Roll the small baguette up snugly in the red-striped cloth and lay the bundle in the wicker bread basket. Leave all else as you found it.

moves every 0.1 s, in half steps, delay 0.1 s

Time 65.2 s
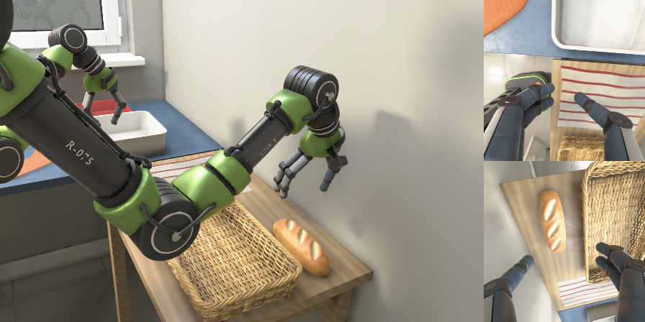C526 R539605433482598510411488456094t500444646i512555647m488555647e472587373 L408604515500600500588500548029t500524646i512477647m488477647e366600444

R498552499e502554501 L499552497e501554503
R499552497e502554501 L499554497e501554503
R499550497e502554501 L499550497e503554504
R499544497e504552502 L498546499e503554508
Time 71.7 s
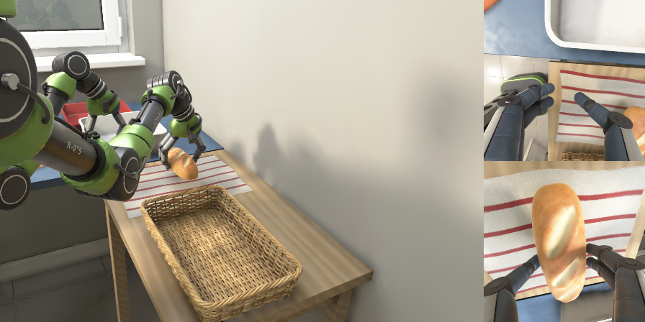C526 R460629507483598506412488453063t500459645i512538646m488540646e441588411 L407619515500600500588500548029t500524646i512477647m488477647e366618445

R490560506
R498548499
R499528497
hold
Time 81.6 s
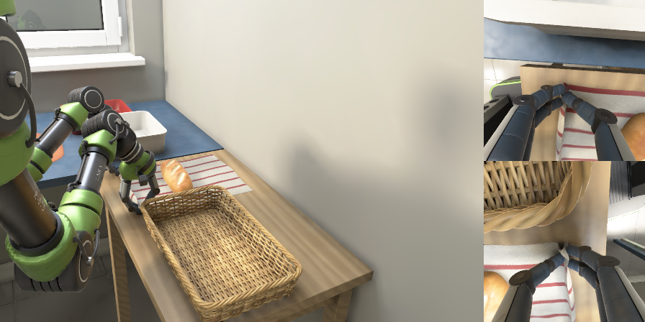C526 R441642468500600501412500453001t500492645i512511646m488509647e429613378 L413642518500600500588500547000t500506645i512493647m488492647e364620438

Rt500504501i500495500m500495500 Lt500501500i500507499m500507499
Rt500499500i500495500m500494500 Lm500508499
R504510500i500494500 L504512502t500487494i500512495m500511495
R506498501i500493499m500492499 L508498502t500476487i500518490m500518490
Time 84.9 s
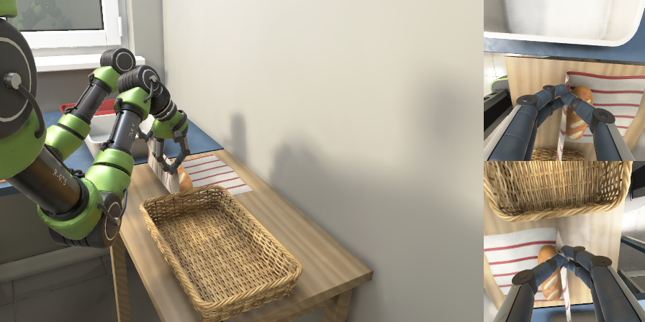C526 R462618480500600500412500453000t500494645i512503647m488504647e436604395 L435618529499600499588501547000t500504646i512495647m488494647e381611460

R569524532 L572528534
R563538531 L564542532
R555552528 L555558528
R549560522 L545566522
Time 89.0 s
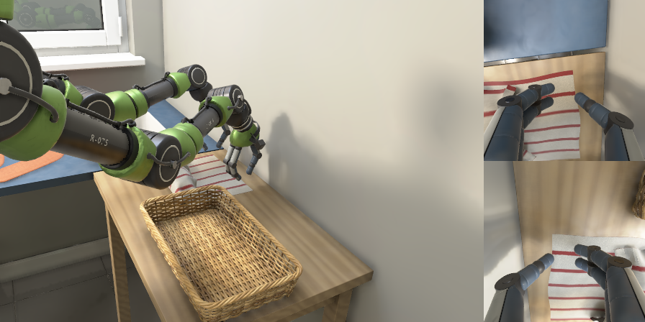C526 R508632504500600500423500437030t500476645i512523646m488523646e460581412 L482633553499600499596501529030t500524645i512477647m488477646e408583482

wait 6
L500496496
hold
hold
R497516501 L494514499
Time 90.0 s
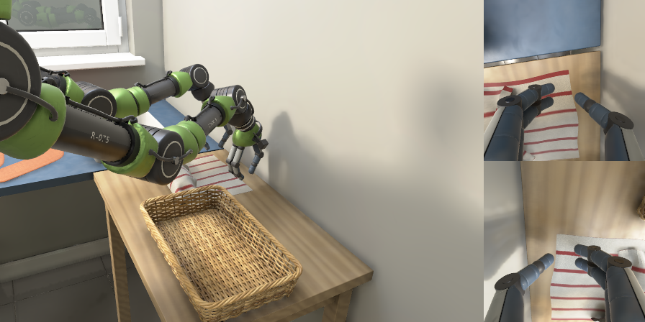C526 R509632504500600500424500436030t500476645i512523646m488523646e461579413 L483633553499600499596501528030t500524645i512477647m488477646e409580483

R497532505 L489530499
R497542505 L487542500
R498540504 L491542500
R497538501 L494538499
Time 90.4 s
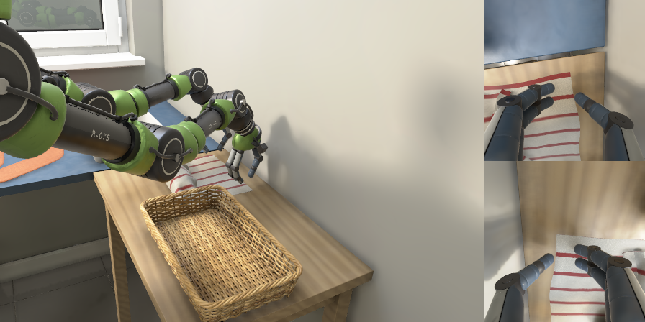C526 R509637505500600500423500436030t500476645i512523646m488523646e461577414 L482637553499600499596501528030t500524645i512477647m488477646e408581483

R497534496 L497534496
R498524495 L497522496
Rt500503500i500496500m500496500 Lt500496500i500504500m500504500
R496506494t500504500 L496506496t500496500m500505500
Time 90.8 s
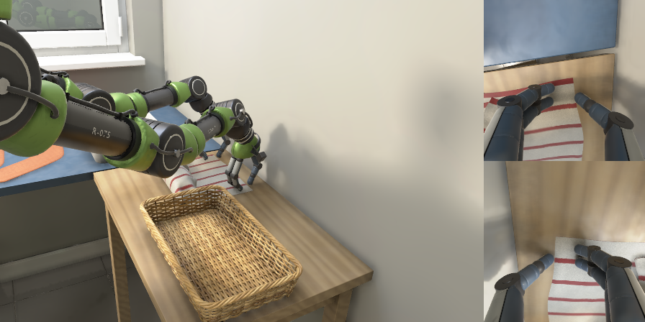C526 R508642506500600500424500436030t500476645i512523646m488523646e461576415 L481642553500600500596501528030t500524645i512477646m488477646e408581483

R496506494t500504500i500496500 L494508495t500496500i500504500
R495506493t500504500i500496500m500496500 L492508494t500496500i500504500m500505500
R493506492t500504500i500496500m500496500 L490508493500500500500t500496500i500504500m500504500
R492506489 L487508494t500496500i500504500m500504500
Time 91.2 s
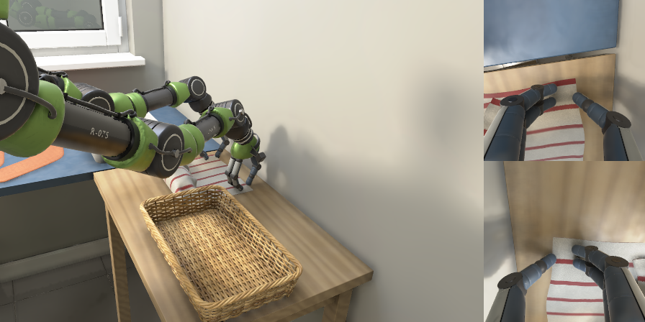C526 R508642506500600500423500436023t500479645i512519646m488519646e461576415 L481642553500600500596500528022t500521645i512481646m488481646e408581483

R490506488t500504501i500496501m500496501 L487508494t500496500i500504500m500504500
R490506488t500504501 L487508494t500496500i500504500m500504500
R490508488t500505500i500496500m500496500 L486510493t500495500m500504500
R490510488t500506499i500495500m500495500 L486510493i500503500m500504500
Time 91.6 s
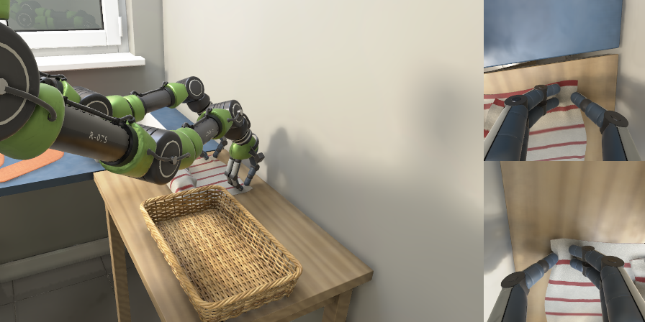C526 R507642505501600501423501436015t500482646i512514646m488515647e460579413 L480642553500600500596500528015t500518645i512486646m488486646e407583482

R490510488t500506499i500495500m500495500 L486510493t500495500i500503501m500504501
R488510487t500505500i500496500m500496500 L486510493t500495500i500503501m500504501
R490510488t500505500i500496500m500496500 L486510493i500503501m500504501
R490510488t500504500i500496500m500496500 L486512493t500495500i500504500m500504500
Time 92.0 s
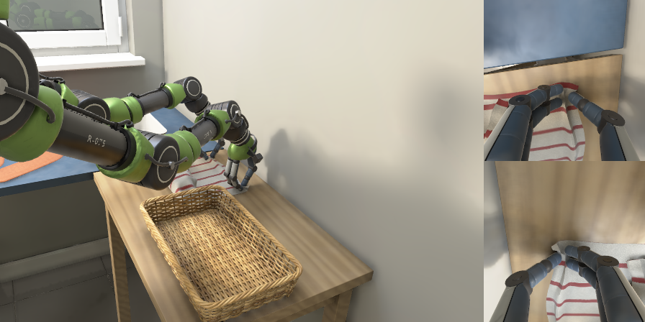C526 R506642504501600501423501436003t500488645i512508646m488509646e459582412 L478642552501600500596499528004t500513645i512491646m488492646e405586481

R490510488t500505500 L487512494t500495500i500504500m500504500
Rt500505500i500496500m500496500 Lt500495500i500504500m500504500
Rt500505500i500496500m500496500 L492512494t500495500i500504501m500504500
Rt500505500 Lt500495500i500504501m500504500
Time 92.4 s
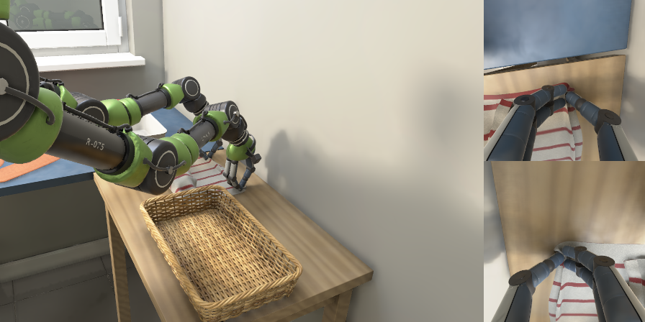C526 R505642503501600501424501436000t500491646i512505646m488505646e458583411 L477642552501600500596499528000t500511646i512495646m488496646e404587480

R495508493t500506499i500496500m500496500 L492510494t500494500i500504500
R491494491t500507499m500496500 L490496493t500493499
R487478491t500504498i500498499m500499499 L487480489t500492499
R483456489t500514493i500490495m500491495 L484460487t500493497i500505498m500505498
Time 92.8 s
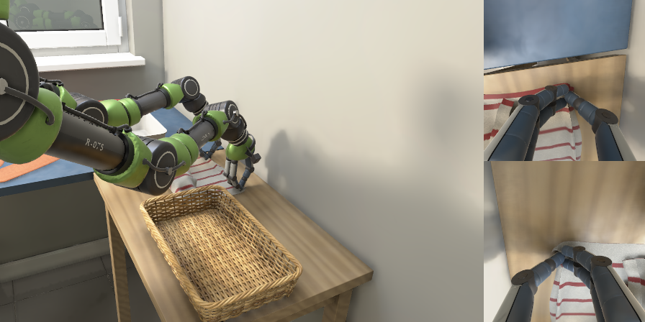C526 R505642503501600501423501436000t500492647i512504647m488503647e458583411 L477642552501600500596499528000t500508647i512498647m488497647e404587480

R483438489t500524486i500481490m500482490 L485440486t500483490i500514493m500514493
R483436489t500529481i500475486m500477487 L485438486t500474483i500521488m500522488
R485444490 L488444487t500473482i500523487m500523487
R490464493t500524485i500479488m500480489 L493464492
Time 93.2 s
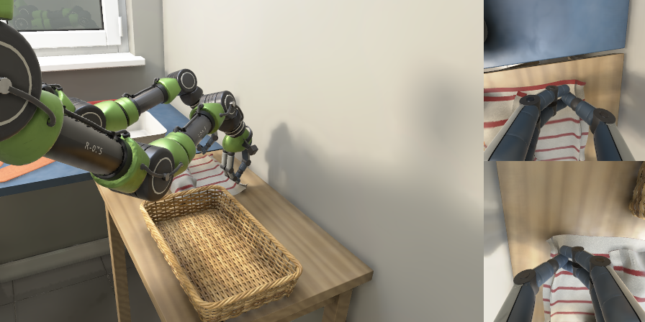C526 R502634502500600500423500436000t500498644i512501646m488500645e457586409 L474635550500600500596500528000t500504645i512500646m488500646e402590479

Rt500522486i500481489 Lt500477485i500520488
Lt500503502i500494501m500494501
Rt500496503i500504501m500505502 Li500494501m500494501
Rt500495503i500505501
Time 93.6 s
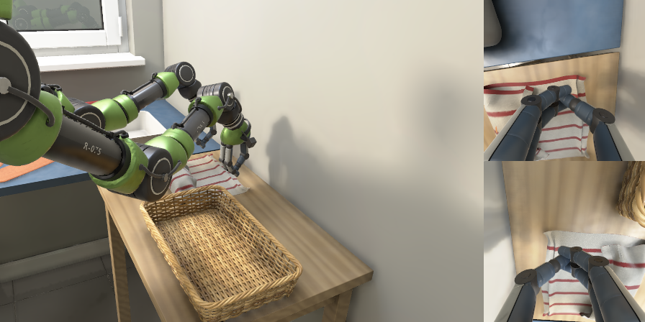C526 R501630501500600500424500436000t500500643i512499645m488498645e456586409 L473631550500600500596500528000t500502644i512501646m488501646e402590479

Lt500500501i500500499m500500499
R499498497t500496501i500502500m500503500 Lt500497499i500503499m500503499
Rt500497500 Lt500500499i500501499m500501499
Rm500502500 Lt500503500i500499500m500499500
Rt500498500i500500499 Li500498500
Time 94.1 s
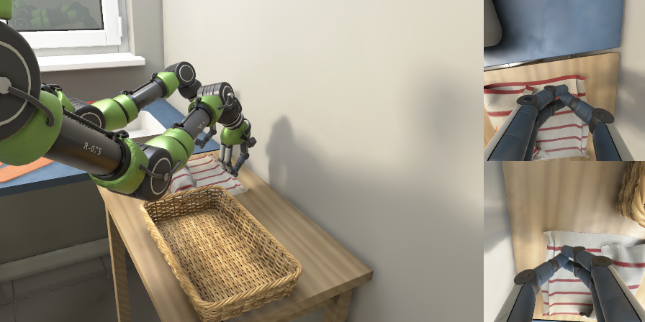C526 R501630501500600500424500436000t500498644i512504646m488503646e456586409 L473631550500600500596500528000t500502645i512497646m488497646e402590479

Rm500501500 Lt500501500i500499500
Rt500499500 Li500501500m500500499
Rt500498500 Li500501500
R503500499t500494501i500504501m500506501 L504500497t500504501i500496501m500496501
R505504503t500483502i500514502m500516502 L510502498t500515502i500485502m500486502
R511508505t500476502i500519501m500520501 L515506501t500522501i500483500m500482501
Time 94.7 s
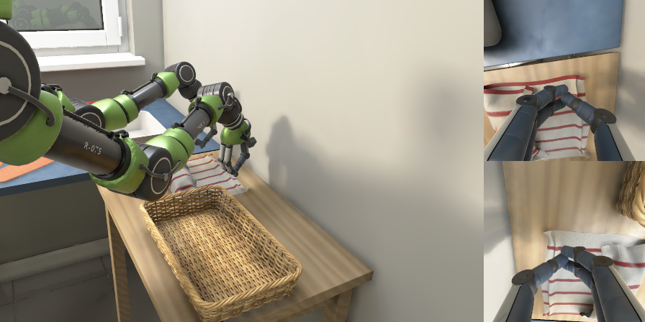C526 R501630501500600500424500436000t500496643i512504646m488503645e456586409 L474631550500600500596500528000t500504644i512496646m488496646e402590479

R513510506t500478501i500521500m500521501 L520508501t500521500i500479500m500480500
R514510507t500487500i500514500 L520510501t500513500i500486500m500486500
R514512507t500495500 L520510501m500492500
R513510506i500503500m500503500 L518508500i500497500
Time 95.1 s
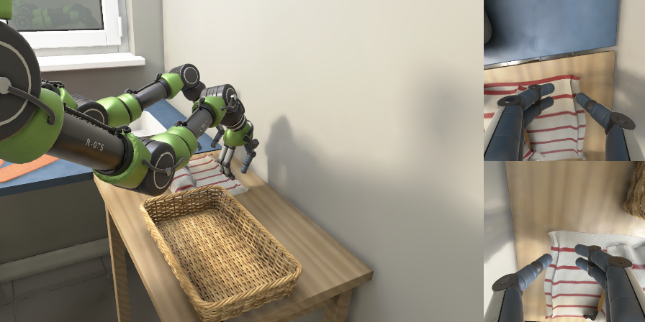C526 R503632503500600500423500436036t500472645i512525647m488525647e457584411 L477633550500600500596501528034t500526645i512476647m488476647e404588479

R513508506 L520506501
R509506504m500499500 L515506501t500499500m500501500
R507506504i500499500 L512506499m500501500
Rt500501501
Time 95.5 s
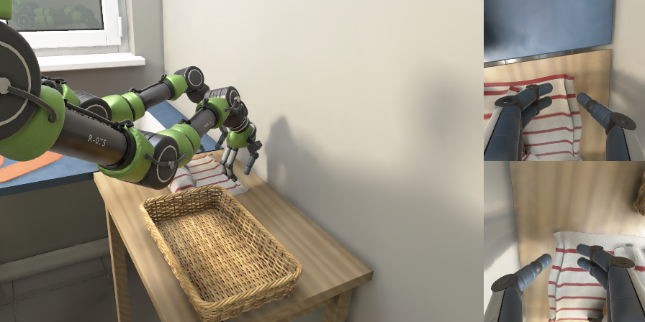C526 R505634504500600500423500436037t500472645i512527647m488527647e459581412 L480634551500600500596501528036t500527645i512474647m488474647e406585480

Rm500499500
hold
Rt500501500
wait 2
R499512497 L499510497
R499524497 L499524497
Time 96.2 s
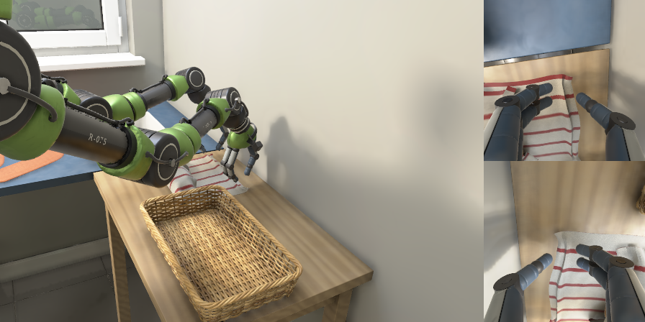C526 R505634505500600500424500436035t500473646i512526647m488526647e459580413 L480635551500600500596500528035t500526645i512474647m488475647e407585481

R499534497 L499532497
R500534496 L499534497
R500532496 L499530497
R500528496 L499528497
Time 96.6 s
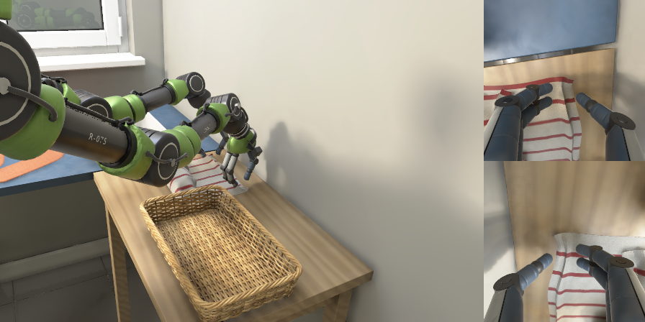C526 R505639505500600500423500436035t500473646i512526647m488526647e459580413 L480639551500600500596500528035t500526645i512474647m488475647e407585480

R500520496 L499518497
Rt500504500i500496500m500495500 Lt500496500i500505500m500504500
R498506495t500505500i500495500 L496506496t500495500m500505500
R496506494t500505500m500495500 L494506495m500505500
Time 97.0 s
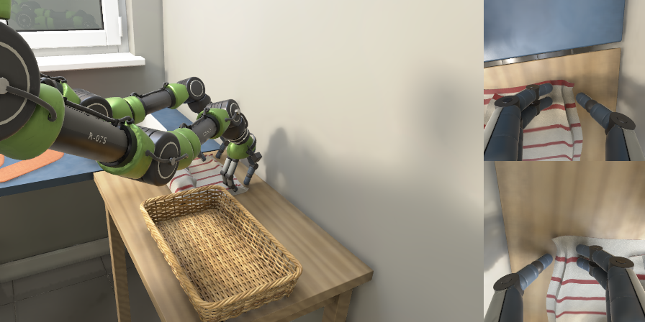C526 R505642505500600500424500436034t500474646i512525647m488525647e459579413 L480642551500600500596500528034t500526645i512475646m488475647e407584481

R495506493t500505500i500495500m500495500 L491508496t500495500i500505500m500505500
R493506492t500505500i500495500m500495500 L491508496t500495500i500505500m500505500
R492506489t500505500m500495500 L489508495
R492506489t500505500i500496500m500495500 L489508495t500495500i500504500m500504500
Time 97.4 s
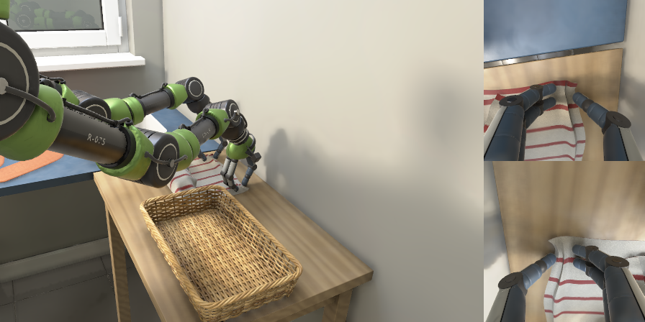C526 R505642505500600500424500436023t500479646i512519646m488519646e459580413 L480642551500600500596500528023t500520645i512480646m488481646e406585480

R492508489t500505500i500496500m500495500 L487508494t500495500i500504500m500504500
R490508488t500505500i500496500m500496500 L487508494i500504500m500504500
R490508488t500505500i500496500m500496500 L487510494t500495500i500504500m500504500
R490508488t500505500i500496500m500496500 L487510494t500495500i500504500m500504500
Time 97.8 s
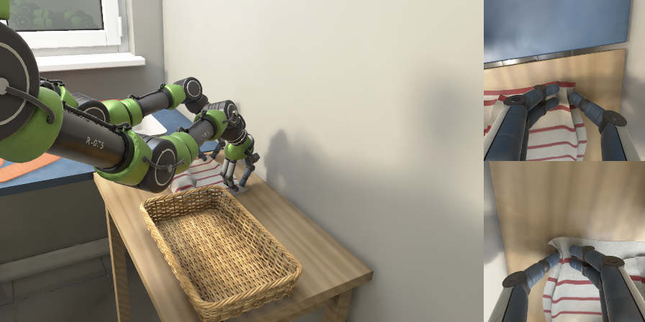C526 R504642504500600501424501436013t500484646i512515646m488514646e458583411 L479642550500600500596500528014t500516645i512485646m488486646e405587480

R490508488t500505500i500496501m500496501 L487510494i500504500m500504500
R490510488t500506500i500496500m500496500 L486510493t500495500i500504500m500504500
R490510488t500506500i500496500m500495500 L486510493t500495500i500504500m500504500
R490510488t500506500i500495500m500495500 L486512493t500495500i500504500m500504500
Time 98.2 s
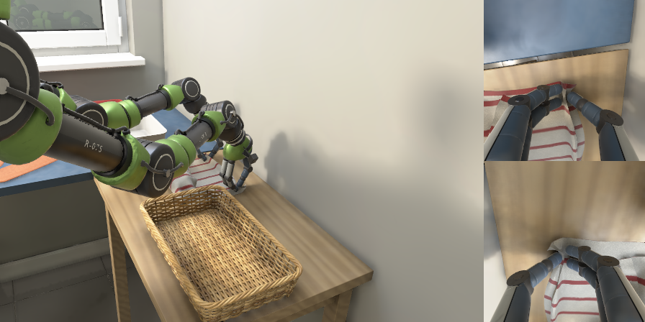C526 R503642503501600501424501436003t500489646i512510646m488509647e457584410 L477642550501600500596499528006t500513645i512489646m488490646e404588479

R490510488t500506500m500495500 L486512493t500495500i500504500m500504500
R490512488t500506500i500495500m500495500 L486512493t500495500m500504500
Rt500506500i500495500m500495500 Lt500495500i500504500m500504500
R491512491t500506499i500494500m500495500 Lt500494499i500504500m500504500
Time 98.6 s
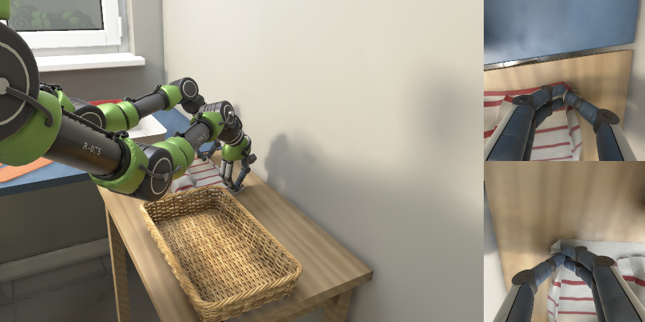C526 R502642502501600501424501436000t500493646i512506647m488505647e457586409 L476642550501600500596499528000t500509646i512493646m488494646e403590478

R493514492t500509496i500494497m500494497 Lt500494499i500505500m500505500
R493512492t500521489i500485492m500485492 L492512494t500497499i500506500
R491498491t500530481i500478487m500478487 L490498493i500502499m500502499
R487482489t500531480i500477487m500477487 L487482489t500486493i500510495m500509495
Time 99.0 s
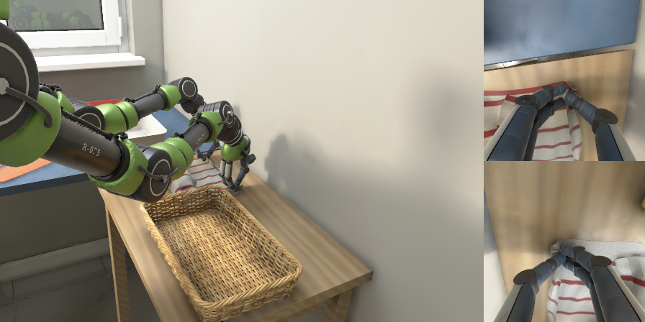C526 R501642502501600501424501436000t500494646i512504647m488503647e456586409 L476642550501600501596499528000t500509647i512494648m488496647e403590478

R485460490t500528482 L484464487t500475487i500517491m500517491
R484446492t500524484 L486446488t500469481i500523487m500522487
R484442492 L487442487
R487450491 L488448487
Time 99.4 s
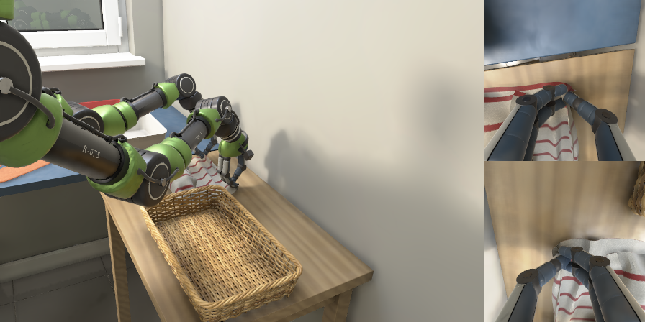C526 R499638501500600500424500436000t500501644i512500645m488500646e455588408 L473638548500600500596500528000t500507646i512495647m488497647e401592477

R490468493 L494466490
hold
L499494497
hold
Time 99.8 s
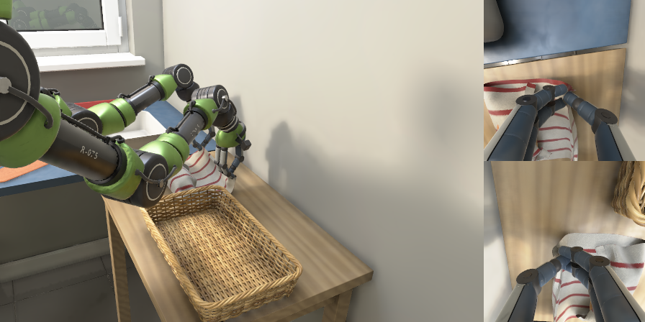C526 R497631500500600500423500436000t500501644i512500645m488500646e454588408 L472632547500600500596500528000t500507646i512496647m488497647e401592477

hold
hold
R488480492 L487480489
R477462484 L475462483
R461444476 L459444475
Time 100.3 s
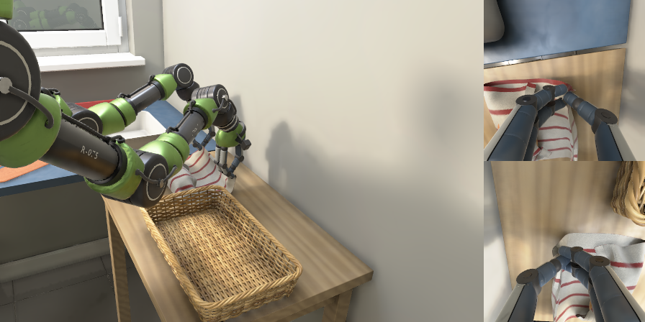C526 R497631500500600500423500436000t500501644i512500645m488499645e454589408 L472631547500600500596500528000t500507646i512496647m488497647e401592477

R448436470 L448436470
R436440463 L437438464
R428452460 L428450462
R423468457 L421466456
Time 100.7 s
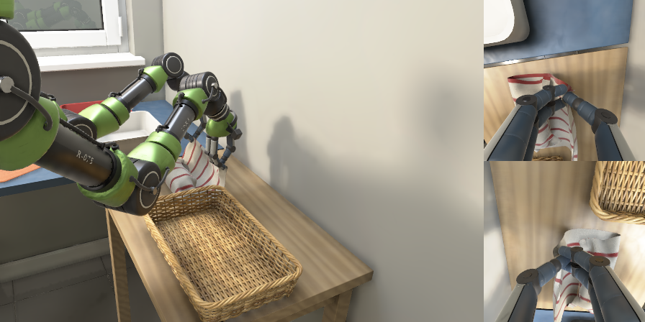C526 R490622496500600501424501436000t500501644i512500645m488499645e451592405 L464622543500600500596500528000t500507646i512496647m488497647e397596474

R419486455 L418484454
R419506455 L418506454
R421524456 L421524456
R428544460 L428544460
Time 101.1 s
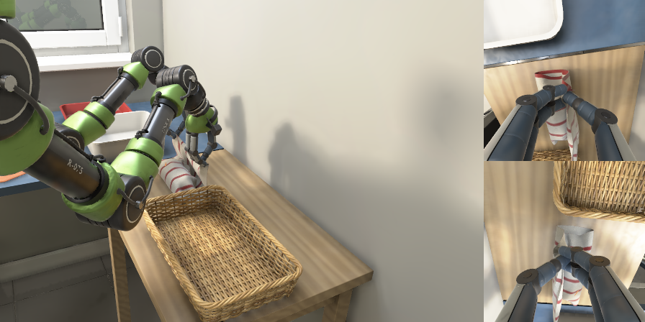C526 R477618489500600501424501436000t500501644i512500645m488499645e444598401 L451618536500600500596500528000t500507646i512496647m488497647e390603469

R436558463 L436558463
R446568469 L446568469
R457572474 L456572476
R467566481 L469566482
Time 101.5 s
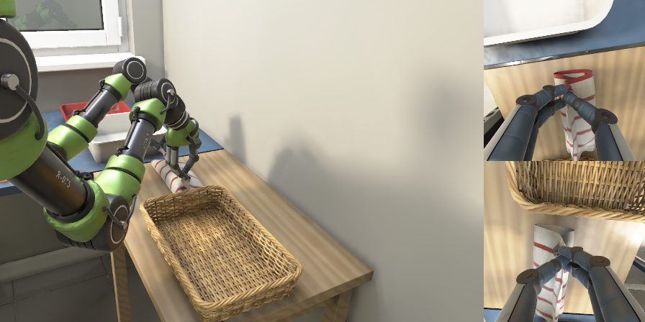C526 R466627483500600500423500436000t500501644i512500645m488499645e439605393 L440627530500600500596500528000t500507646i512496647m488497647e381610461

R479556488 L479556488
R488548492 L488546492
R492542494 L492540494
R496528496 L496528496
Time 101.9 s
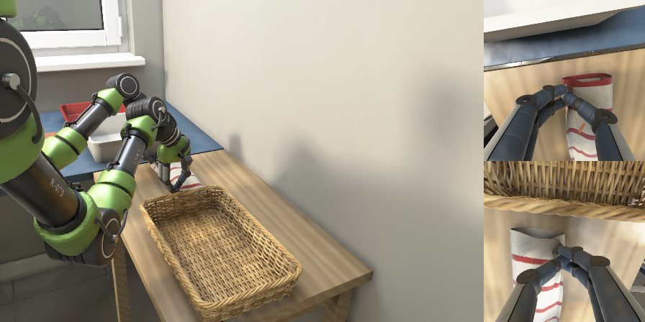C526 R462637481500600500423500436000t500501644i512500645m488499645e437608388 L436637528500600500596500528000t500507646i512496647m488497647e377614455

hold
hold
hold
hold
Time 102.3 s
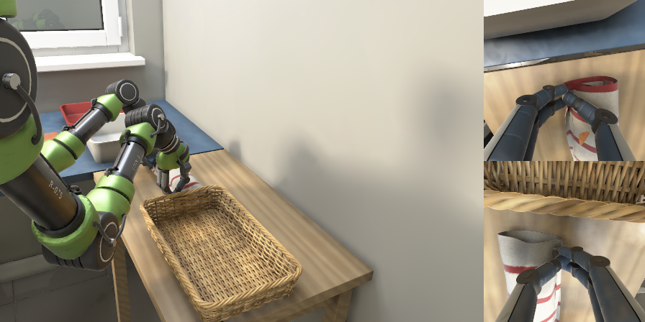C526 R461640481500600500424500436000t500501644i512500645m488499645e436609387 L436641528500600500596500528000t500507646i512496647m488497647e376614454

Rt500520487i500484491m500484491 L499498497t500475484i500519489m500519489
R498498495t500504495i500498496m500498496 L497498496t500489492i500506495m500505495
R496498494t500485501i500514501m500514501 L496498496t500507498i500490499m500489499
R494498495t500482501i500519501m500515500 L494498495t500514500i500485500m500485500
R492498494t500480503m500517502 L492498494t500516501i500483501m500481501
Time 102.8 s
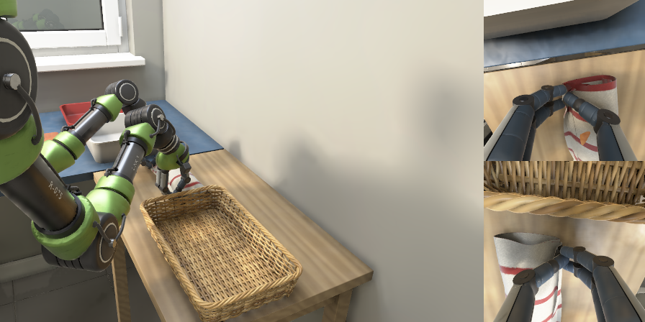C526 R461640480500600500424500436000t500496642i512505645m488504645e436609387 L435641527500600500596500528000t500509643i512493645m488494645e376614454

R490498493t500487502m500513501 L490498493t500511502i500489502m500488502
R488498492m500508501 L488496492t500504501i500496501m500495501
R488494492 L488494492
R490488493 L490488493t500499500
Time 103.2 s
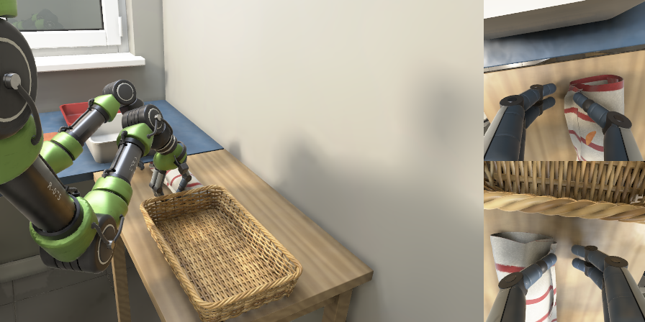C526 R459640480500600500424500436022t500480645i512519646m488519646e436609386 L434640527500600500596500528026t500522646i512479647m488479647e375615453

R492480494 L492480494
R494462495 L494462495
R496446498t500497500i500503500m500503500 L494444495
R499440506502502501500 L493436496
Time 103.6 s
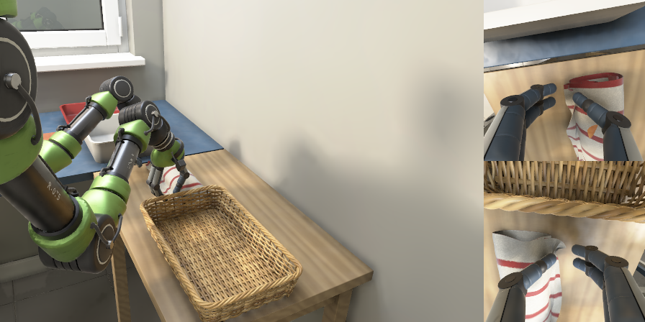C526 R458637479500600500423500436023t500479645i512520646m488520646e435609386 L432637526500600500596500528024t500521645i512480647m488480647e375615453

R500448513504504502500t500496500i500505500m500504500 L487440498500498500500
R498462521t500495500i500505500m500505500 L482452500500496500500
R498474526505506503500 L479464501500494500500t500501500i500499500m500499500
R499484529505506503500t500493500i500507500m500507500 L475470501500494500500
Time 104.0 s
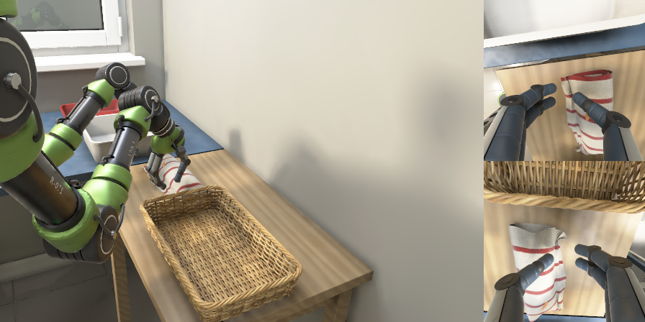C526 R458629482499600502422501437033t500474645i512525646m488525647e436607390 L430628526500600500596500529024t500521645i512480647m488480647e376614455

R500486531505508503500t500496500i500504500m500504500 L475472501500494500500
R500488531505508503500t500492500i500508500m500508500 L473472500500494500500
R499486533505508503500t500497500i500504500m500504500 L475472501500494500500
R497488532505508503500t500492500i500509500m500508500 L474472503499494502500
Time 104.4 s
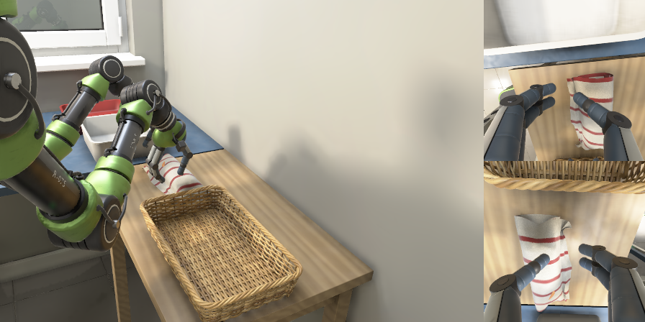C526 R458627487498600505420501440046t500468645i512531647m488531647e436604394 L426623527500600500595500532026t500522646i512479647m488479647e375614456

R497488532505506503500t500497500i500504500m500504500 L474472503499494502500
R500488531507506504500t500491500i500509500m500509500 L475472501500494500500
R500488531507506504500t500496500i500503500m500504500 L473472500500494500500t500501500i500499500m500499500
R500486531507508504500t500490500i500509500m500509500 L473472500502494501500
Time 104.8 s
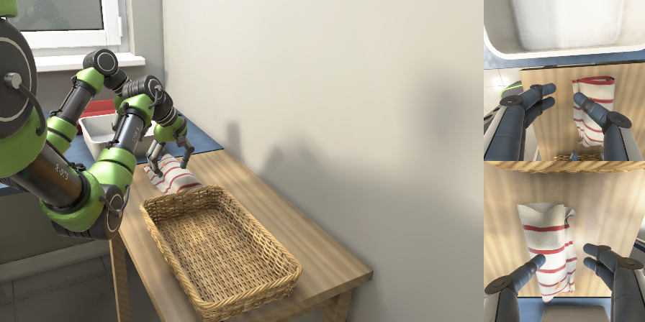C526 R457625493496600508417501444060t500461645i512538647m488538647e436601398 L422619527500600499593500536026t500522646i512479647m488479647e375613458

R500488531505508503500t500497500i500503500m500503500 L473472500502494501500
R500488531504508504500t500490500i500510500m500510500 L475472501500494500500
R500490531504506504500t500497500i500504500m500504500 L475472501500494500500
R499490529504506504500t500490500i500510500m500510500 L475474501500494500500
